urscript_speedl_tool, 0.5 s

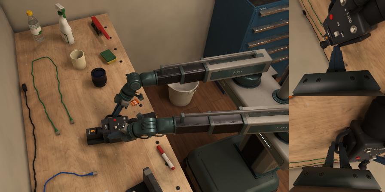R -162 1141 765, -46 86 -22, 19 -15 -97, 13. L -161 1093 619, -73 66 18, 64 75 -16, 0. Camera 1184, -1 79 62, 100 1 0

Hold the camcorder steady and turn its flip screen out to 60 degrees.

speedl(in_tool([0.000, 0.000, 0.000, 0.00, 0.00, 0.00]), a=5) # right
rq_move(254) # right
speedl(in_tool([-0.050, 0.030, -0.036, 0.01, 0.00, -0.02]), a=5) # left
rq_move(255) # left
